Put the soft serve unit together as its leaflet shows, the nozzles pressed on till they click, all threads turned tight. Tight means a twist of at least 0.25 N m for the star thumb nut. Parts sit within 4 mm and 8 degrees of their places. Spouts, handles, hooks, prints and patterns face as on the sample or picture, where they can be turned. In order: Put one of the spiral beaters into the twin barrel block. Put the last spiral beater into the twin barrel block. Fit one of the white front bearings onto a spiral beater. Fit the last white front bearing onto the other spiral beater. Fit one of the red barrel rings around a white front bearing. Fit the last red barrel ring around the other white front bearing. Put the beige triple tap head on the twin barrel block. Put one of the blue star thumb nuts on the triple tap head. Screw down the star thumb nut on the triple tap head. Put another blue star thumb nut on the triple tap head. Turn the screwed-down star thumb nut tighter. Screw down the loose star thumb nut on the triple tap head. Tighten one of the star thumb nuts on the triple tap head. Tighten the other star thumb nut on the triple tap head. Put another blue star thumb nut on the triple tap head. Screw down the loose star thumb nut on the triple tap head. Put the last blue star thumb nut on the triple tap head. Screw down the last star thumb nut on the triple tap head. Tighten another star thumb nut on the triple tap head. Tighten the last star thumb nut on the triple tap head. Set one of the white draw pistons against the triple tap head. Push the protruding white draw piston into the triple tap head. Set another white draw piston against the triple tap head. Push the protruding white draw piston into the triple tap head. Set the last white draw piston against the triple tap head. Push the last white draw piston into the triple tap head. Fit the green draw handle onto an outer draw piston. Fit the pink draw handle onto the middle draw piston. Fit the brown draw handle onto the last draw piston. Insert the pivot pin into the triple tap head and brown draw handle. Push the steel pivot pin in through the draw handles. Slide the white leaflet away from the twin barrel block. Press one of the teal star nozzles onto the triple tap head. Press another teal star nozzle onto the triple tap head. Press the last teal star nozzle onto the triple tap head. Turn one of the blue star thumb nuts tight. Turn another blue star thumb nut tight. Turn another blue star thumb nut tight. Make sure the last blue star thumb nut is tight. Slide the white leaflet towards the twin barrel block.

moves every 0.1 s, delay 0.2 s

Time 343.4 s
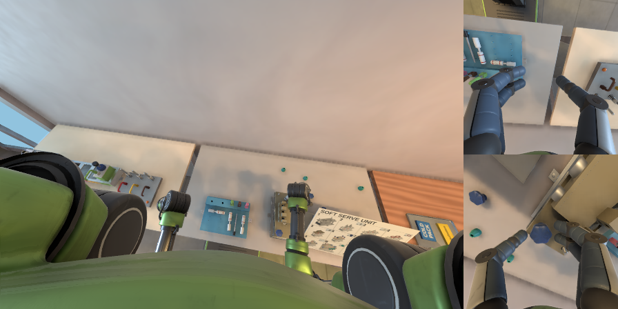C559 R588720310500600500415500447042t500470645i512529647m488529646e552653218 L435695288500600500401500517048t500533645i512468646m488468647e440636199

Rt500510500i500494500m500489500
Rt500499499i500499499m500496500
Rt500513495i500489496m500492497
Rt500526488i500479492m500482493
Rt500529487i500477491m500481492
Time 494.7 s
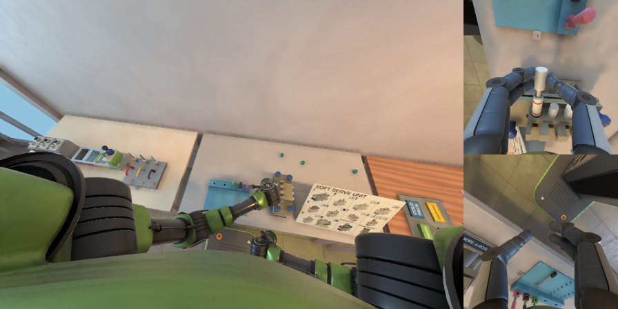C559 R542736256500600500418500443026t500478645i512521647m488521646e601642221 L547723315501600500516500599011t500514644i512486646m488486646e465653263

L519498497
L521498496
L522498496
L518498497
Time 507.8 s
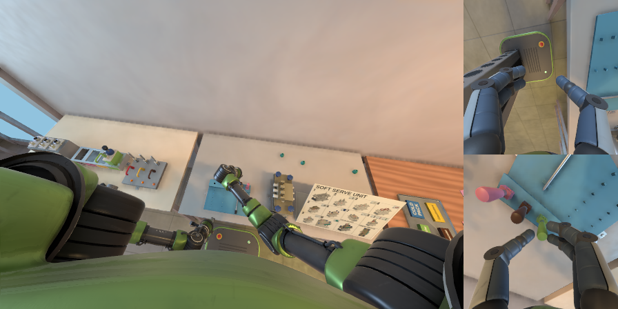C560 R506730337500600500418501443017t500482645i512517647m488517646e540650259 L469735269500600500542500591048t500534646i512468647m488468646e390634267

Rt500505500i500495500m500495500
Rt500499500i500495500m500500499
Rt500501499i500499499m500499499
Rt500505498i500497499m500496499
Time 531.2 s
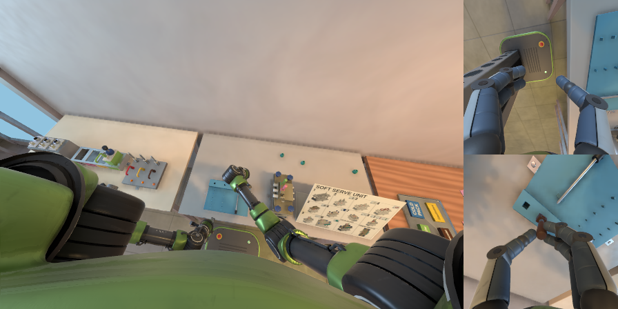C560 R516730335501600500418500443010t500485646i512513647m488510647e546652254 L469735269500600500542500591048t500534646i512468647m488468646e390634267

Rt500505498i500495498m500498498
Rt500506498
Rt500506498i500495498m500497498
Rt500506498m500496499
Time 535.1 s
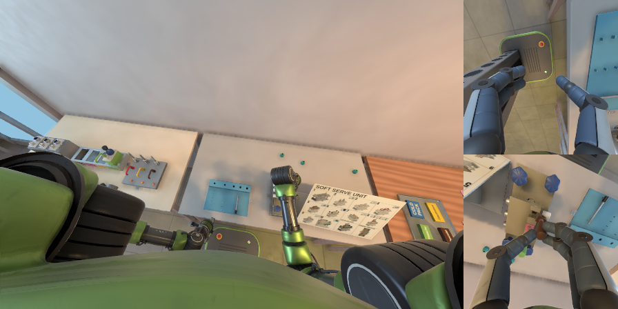C559 R568696313500600499404500472007t500486645i512512646m488508646e558654224 L469735269500600500542500591048t500534646i512468647m488468646e390634267

R501499498501481500500
R502500498501485500500
R505500497501490500500
R509500496
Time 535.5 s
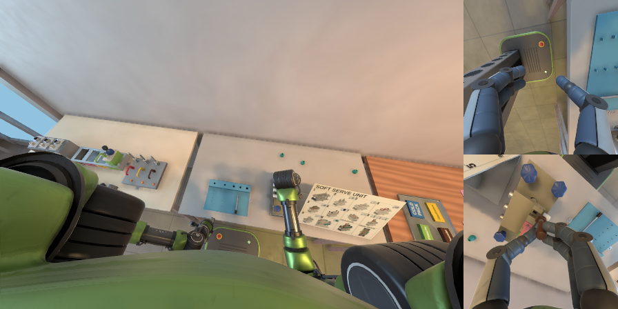C559 R568696313500600499413500451007t500486645i512512646m488508646e558654220 L469735269500600500542500591048t500534646i512468647m488468646e390634267

R512500495
R513501496
R511504497
R507508498
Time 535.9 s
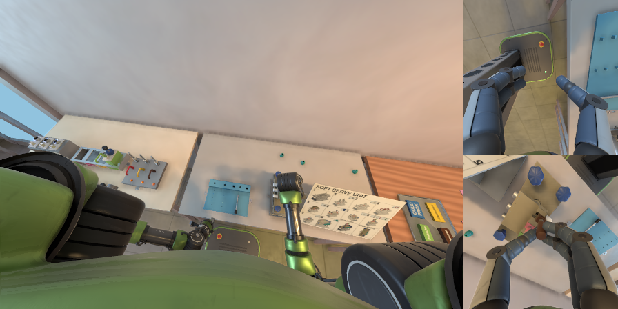C559 R571696312500600499416500445007t500486645i512512646m488508646e557653217 L469735269500600500542500591048t500534646i512468647m488468646e390634267

R503510498
R501510499
R500508498
Rt500506498i500494498m500496498
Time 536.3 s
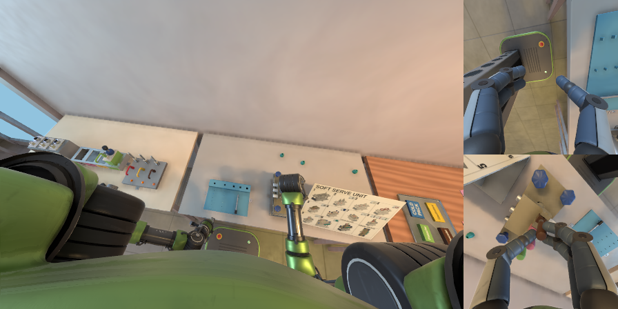C559 R573698312500600500416500445007t500486645i512511646m488508646e556653217 L469735269500600500542500591048t500534646i512468647m488468646e390634267

Rt500507498
R501504499499500501500i500494498
hold
Rm500496499
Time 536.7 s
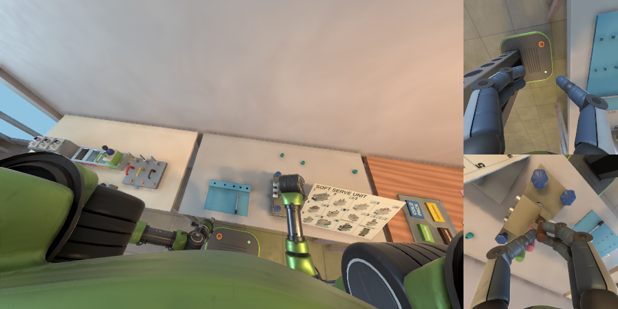C559 R573699312501600500416500445006t500486645i512511646m488507645e557653217 L469735269500600500542500591048t500534646i512468647m488468646e390634267

hold
R500502499
R500499498
R500495499
R501493499
R500492499t500506498i500494498m500497499
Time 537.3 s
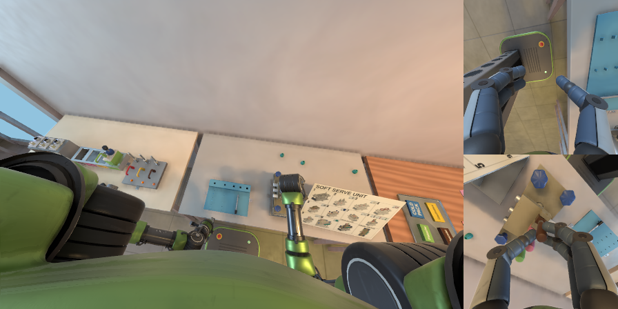C559 R573699312500600499416499445006t500486645i512511646m488508646e557653217 L469735269500600500542500591048t500534646i512468647m488468646e390634267

R500493499t500504498i500495498m500498499
hold
hold
hold
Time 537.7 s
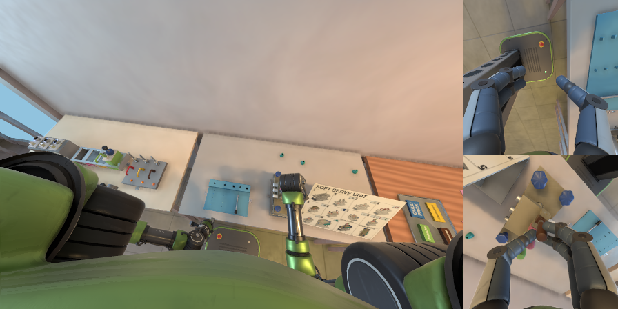C559 R573697311500600499416499445006t500486645i512511646m488508646e556653217 L469735269500600500542500591048t500534646i512468647m488468646e390634267

hold
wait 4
R500501499500501501500
R500503499500502502500
R501507499500503502500
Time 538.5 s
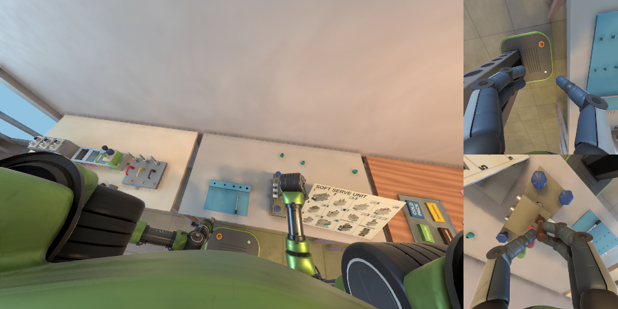C559 R573697311500600499416499445006t500486645i512511646m488508646e556653217 L469735269500600500542500591048t500534646i512468647m488468646e390634267

R501509499
R501510499
R500509499
R500507499
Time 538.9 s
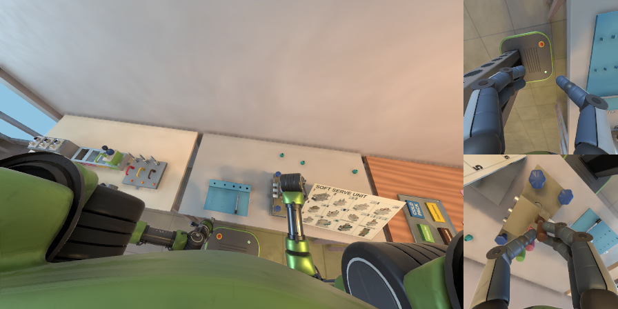C559 R573699311498600499415497447006t500486645i512511646m488508646e556653217 L469735269500600500542500591048t500534646i512468647m488468646e390634267

hold
hold
hold
hold
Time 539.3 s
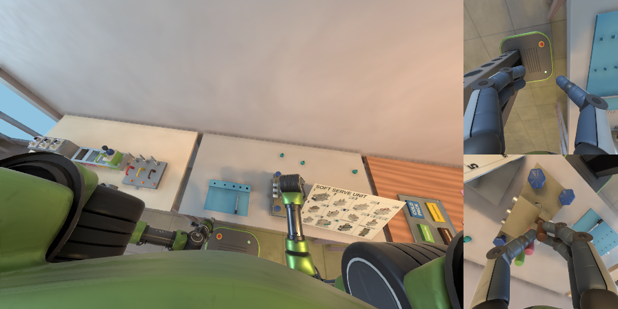C559 R573701311498600499415497448006t500486645i512511646m488508646e556653217 L469735269500600500542500591048t500534646i512468647m488468646e390634267

hold
hold
hold
hold
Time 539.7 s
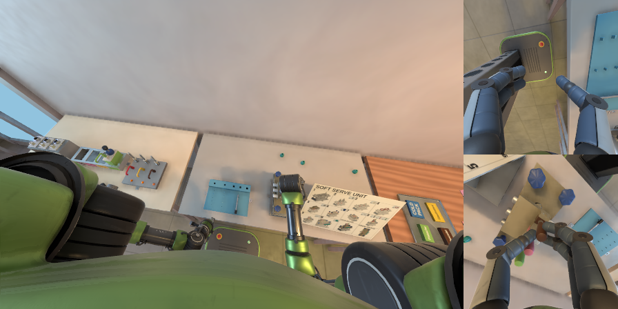C559 R573701311498600499415497448006t500486645i512511646m488508646e556653217 L469735269500600500542500591048t500534646i512468647m488468646e390634267

hold
hold
hold
hold
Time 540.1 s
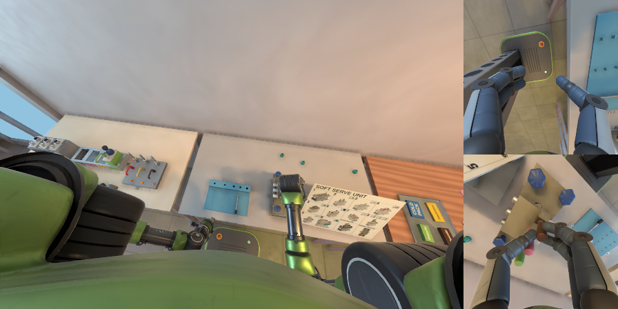C559 R573701311498600499415497448006t500486645i512511646m488508646e556653217 L469735269500600500542500591048t500534646i512468647m488468646e390634267

Rt500504499i500496499
Rt500502500i500498500m500499500
Rt500499500i500501500m500501500
Rt500498500i500502500m500502500
Rt500497500i500503500m500503500
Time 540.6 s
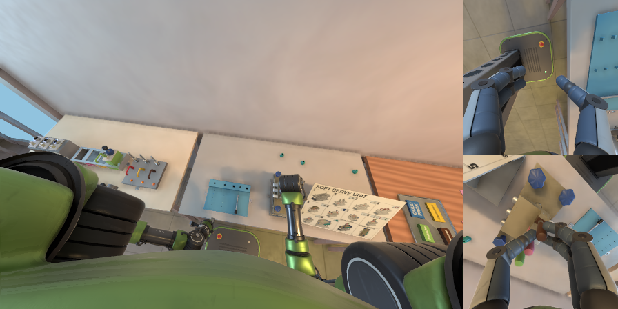C559 R573701311498600499415497448007t500486645i512512647m488508646e556653217 L469735269500600500542500591048t500534646i512468647m488468646e390634267

Rt500496500i500504500m500505500
Rt500494500i500506500m500510500
Rt500497500
Rt500498500i500504500
